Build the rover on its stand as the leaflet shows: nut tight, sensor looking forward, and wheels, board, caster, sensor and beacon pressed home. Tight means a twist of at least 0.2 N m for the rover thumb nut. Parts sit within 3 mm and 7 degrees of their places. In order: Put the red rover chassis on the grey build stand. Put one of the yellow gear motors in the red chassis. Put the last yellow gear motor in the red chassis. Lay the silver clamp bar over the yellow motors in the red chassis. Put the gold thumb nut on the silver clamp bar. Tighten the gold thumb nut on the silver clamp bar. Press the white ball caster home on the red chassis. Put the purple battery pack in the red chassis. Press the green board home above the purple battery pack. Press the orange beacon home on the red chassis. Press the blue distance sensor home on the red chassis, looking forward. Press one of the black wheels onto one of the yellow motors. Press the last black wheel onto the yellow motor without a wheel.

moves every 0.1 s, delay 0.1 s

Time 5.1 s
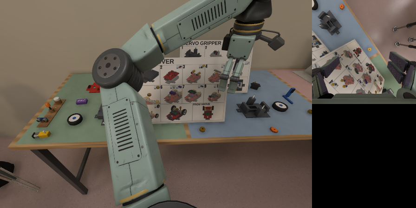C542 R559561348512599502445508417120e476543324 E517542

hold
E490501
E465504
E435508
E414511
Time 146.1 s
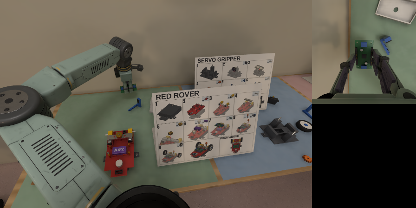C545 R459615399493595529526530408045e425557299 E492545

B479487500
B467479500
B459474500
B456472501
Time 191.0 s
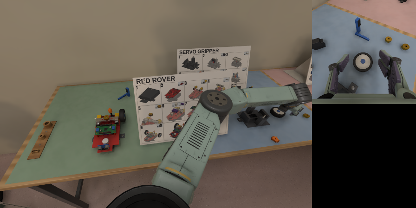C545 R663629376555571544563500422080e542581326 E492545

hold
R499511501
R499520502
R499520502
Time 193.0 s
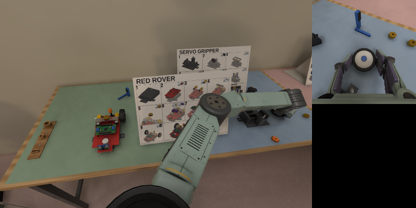C545 R663632376555571544563500422063e542582326 E492545

R500479500
R500486500
hold
hold
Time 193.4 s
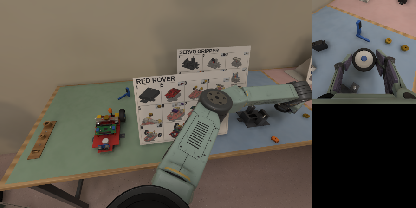C545 R663626376555571544563500422063e542579326 E492545

hold
R499494499
R498487497499499500500
R496479495
R492474492498498499500
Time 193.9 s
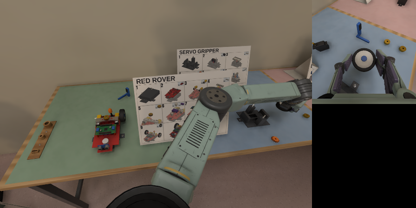C545 R662621375555571544563500423063e541577327 E492545

R481466487495496498500
R470459482492494498500
R459460480490492498500
R452466480488490498500
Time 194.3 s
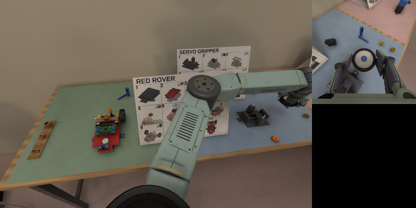C545 R650605368554573542569490429063e528568332 E492545

R448471481488488498500
R445475480487487499500
R444479481488487501500
R442481482488486501500
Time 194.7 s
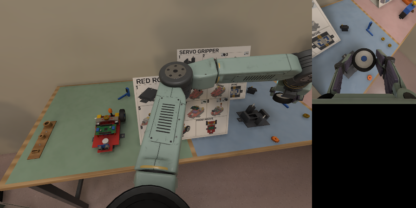C545 R627594359549578539581477445063e508560336 E492545

R441484482489485501500
R441486483490485501500
R439488483490484502500
R438489484491483502500
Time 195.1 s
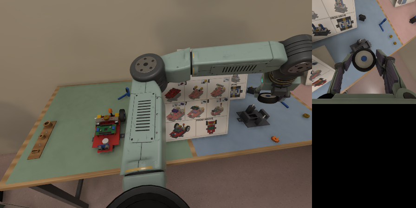C545 R601588351540584537590471469063e488555335 E492545

R439491485492483501500
R439492486493483501500
R439493487493483500500
R438494487494483500500e452500484
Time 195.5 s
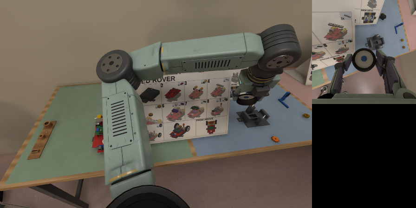C545 R575584345531587537595469495063e468552329 E492545

R437495488495483500500e453504482
R437496489496483500500
R438497490496482500500
R436498490496481500500
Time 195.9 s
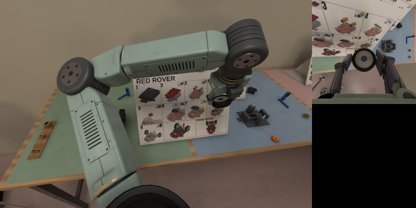C545 R548582340522589539592468521063e447553320 E492545

R436499491497482500500
R436500493497482501500
R435501494498481501500e454498450
R435502494499481501500e458499446
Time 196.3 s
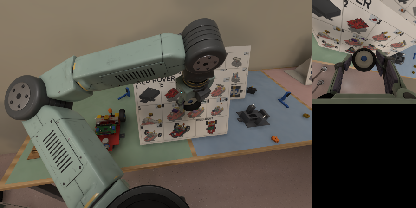C545 R521582336512590541583468545063e428555302 E492545

R435503495499481501500e460502442
R437504497499482500500e467501438
R436505499499482499500e471509439
R436506500499483497500
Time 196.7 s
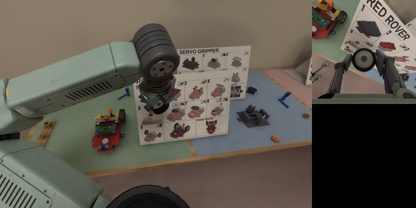C545 R492583335501591542568468566063e413557276 E492545

R438507502498484494500
R438509503497484491500
R438510505496485487500
R440511507496487484500
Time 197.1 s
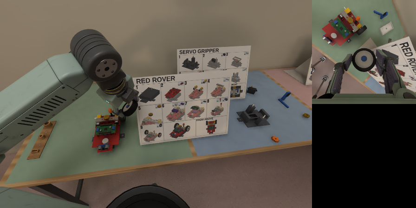C545 R466587336505592539545463581063e406573255 E492545

R441514509495487481500e498544473
R440516511494487478500
R441518514493489475500
R445520516493491474500e502520494
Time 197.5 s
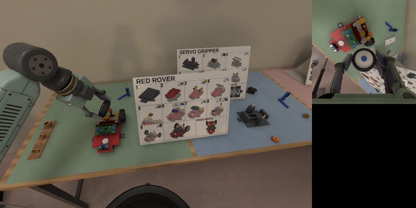C545 R440594340529590534517461590063e406590246 E492545

R447524519492491473500e502512502
R450526522492492475500
R455533526492493476500
R464537527493495480500
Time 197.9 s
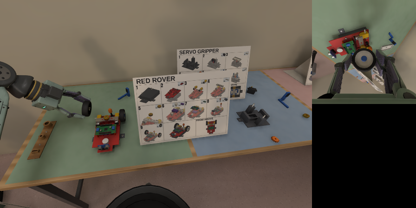C545 R418605349559576528493470595063e407595252 E492545

R475535524495497487500
R487529518498498494500
R496517511
R500506505500500500500
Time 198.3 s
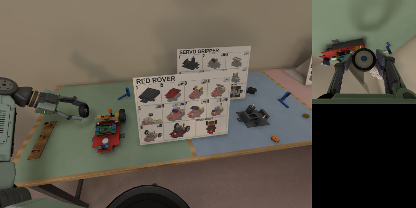C545 R411618356568568527486476596063e409599262 E492545

hold
hold
R500500500
hold
R500506500
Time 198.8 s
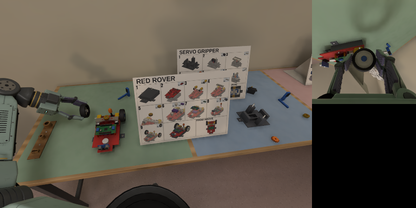C545 R411618356568569527486476596063e409599262 E492545

R500519499
R502529499
R505532499
R508527499
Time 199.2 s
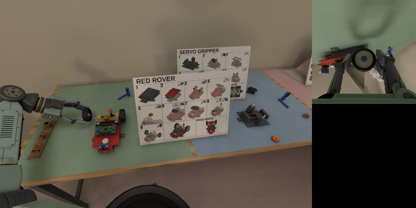C545 R412628356568568527487476596063e410605260 E492545

R510513500
R512503501
R513499502
R510499502
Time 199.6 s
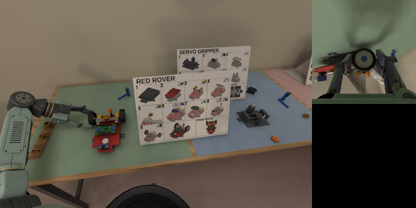C545 R417632356568569527486476596063e411608259 E492545

hold
R503500500
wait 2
R500500500
R498500499
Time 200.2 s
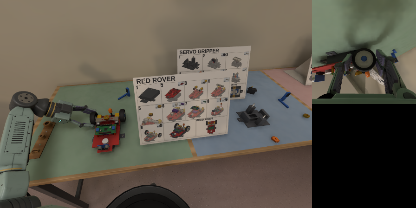C545 R417632357567569527486476596063e411608259 E492545

R497499499
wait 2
R499499500
R500499500500500500514
R500499500500500500513
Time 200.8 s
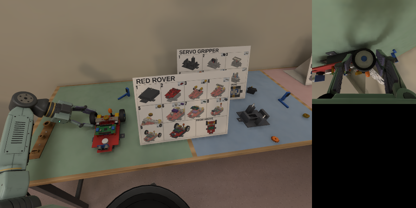C545 R417632357568568527486476596064e411608258 E492545

hold
hold
R500498500
R500486499500500501500
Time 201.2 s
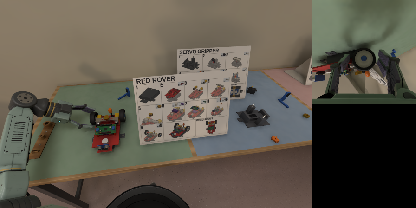C545 R417631357568568527486476596076e411608259 E492545

R500472498500500503500
R500459493501498512500
R501451487501496522500e490467478
R501453478501495529500e491463470
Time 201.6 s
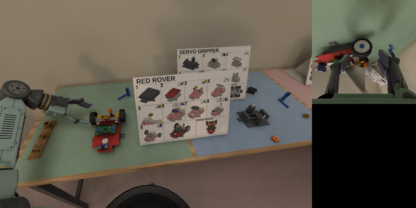C545 R417615354554579530487473595076e408598254 E492545

R502461471501495531500e494463465
R503467460501495529500e497465459
R505474452500496522500e502475456
R505485454499498512500
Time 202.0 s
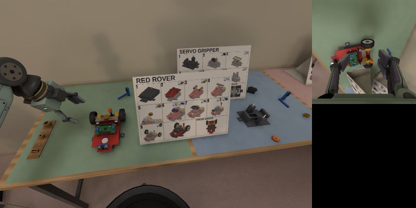C545 R419600337514593533493467594076e406583236 E492545

R504494462498500505500
R503500478
hold
hold
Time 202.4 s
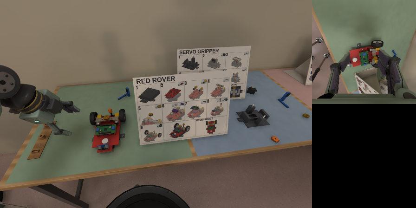C545 R420599327509594532494468595076e408583227 E492545

hold
hold
hold
hold
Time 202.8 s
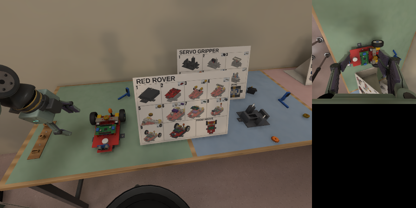C545 R420599327510594532494469595076e408583228 E492545

hold
hold
hold
hold
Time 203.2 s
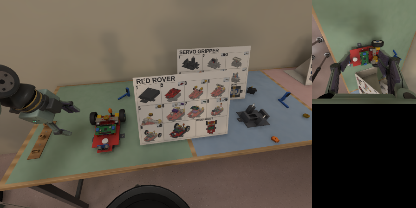C545 R420599327510594532494469595076e408583228 E492545

hold
hold
hold
hold
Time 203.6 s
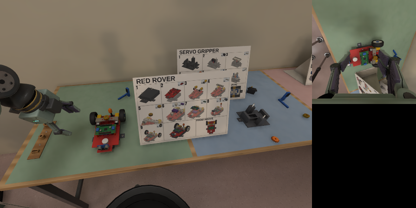C545 R420599327510594532494469595076e408583228 E492545

done
